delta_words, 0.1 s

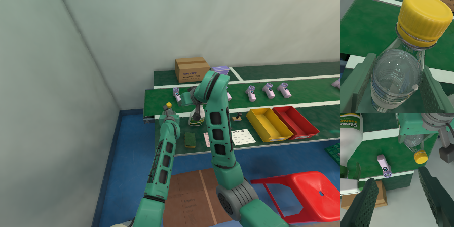R 77 404 407, -21 81 55, -95 -4 -31, 59. L -9 573 485, -3 48 88, 100 0 3, 60. Base. Head -26 50. Camera 698, 0 77 64, 100 0 0

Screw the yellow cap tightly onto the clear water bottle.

R right 0 L down 1 tipaway 0 open 18 B500500500 E500500
